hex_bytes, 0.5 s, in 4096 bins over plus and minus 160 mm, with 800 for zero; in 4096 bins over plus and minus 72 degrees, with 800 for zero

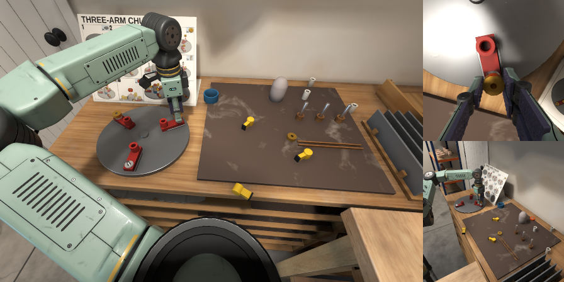R -115 412 459, 0 100 0, -25 0 97, 28. Camera 1338, 0 78 63, 100 0 0

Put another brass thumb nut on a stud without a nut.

7F97FD845800800800D61
